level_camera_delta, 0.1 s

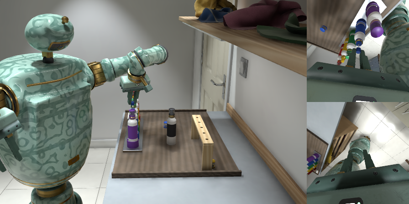R -352 356 604, 17 96 20, -63 26 -73, 32. L -90 375 1117, -17 91 38, -92 0 -40, 13. Base. Camera 570, 0 32 95, 100 0 0

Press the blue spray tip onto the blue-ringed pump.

R500500500 L500508500500500500487 B500500500
